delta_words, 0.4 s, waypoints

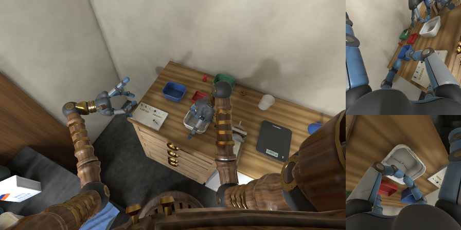R 151 820 478, -19 98 10, -86 -21 47, 5, tips 0 -12 163, 134 0 166, 0 13 164, -134 0 167. L -212 715 531, 92 16 35, 35 0 -94, 24, tips 0 22 179, 146 0 158, 0 -21 179, -146 0 158. Base. Head -13 58. Camera 911, 0 85 52, 100 0 0

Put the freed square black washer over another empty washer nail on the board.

R left 11 up 55 away 7 tipaway 9 ccw 2 tipleft 1 close 5t500502498i500500500m500496497r500500500 L right 0 close 1t500500500i500500500m500500500r500500500 E500500
